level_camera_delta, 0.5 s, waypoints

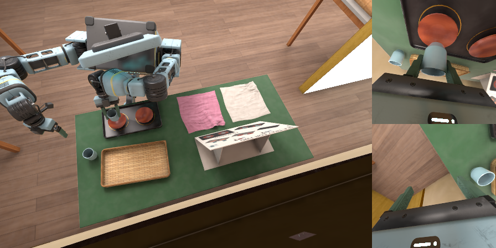R -625 868 318, -2 99 -10, 99 1 -13, 110. L -358 894 435, 15 83 -54, 97 -1 26, 53. Base. Camera 999, 4 91 40, 100 -4 0

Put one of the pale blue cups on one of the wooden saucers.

R500500500 L496507503500501500482 B500500500
